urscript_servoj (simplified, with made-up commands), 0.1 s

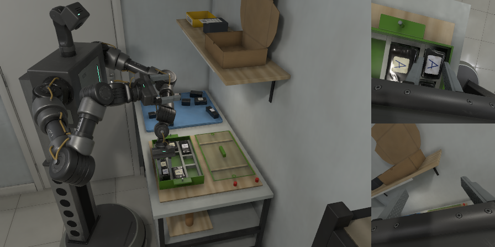R joints 73 55 -33 141 -61 -34 -41, 536 -200 1435, 84 53 -7, 50 -82 -27, 110. L joints 69 4 -104 86 -47 -22 -89, 469 -79 906, 13 -39 -91, -95 -32 0, 39. Torso joints 893. Base. Camera 719 -1170 1919, -11 83 -55, 99 13 0
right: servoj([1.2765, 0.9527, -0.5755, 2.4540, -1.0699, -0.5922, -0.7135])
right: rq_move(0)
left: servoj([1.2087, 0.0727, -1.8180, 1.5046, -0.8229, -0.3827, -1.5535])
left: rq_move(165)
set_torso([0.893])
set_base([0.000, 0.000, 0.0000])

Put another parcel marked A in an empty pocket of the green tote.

left: servoj([1.2053, 0.0750, -1.8204, 1.5027, -0.8183, -0.3834, -1.5581])
left: rq_move(183)
set_base([0.000, 0.000, 0.0003])
